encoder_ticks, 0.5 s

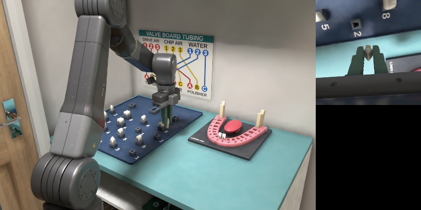R joints -15 39 81 0 60 -68, 577 75 90, 0 0 -100, 99 -12 0, 15. Torso joints 453. Base. Camera -256 -512 595, 73 55 -40, 59 -81 -4
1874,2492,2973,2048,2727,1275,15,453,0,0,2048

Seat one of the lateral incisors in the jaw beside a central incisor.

2032,2545,2827,2048,2824,1302,0,453,0,0,2048
